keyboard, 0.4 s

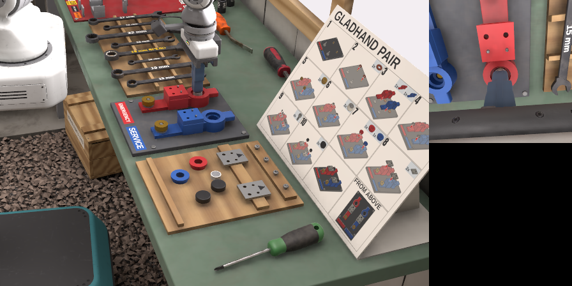R 2 721 1258, 1 100 0, -34 0 94, 0. Base. Camera 775, 3 57 82, 100 -5 0

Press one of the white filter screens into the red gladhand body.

> f6
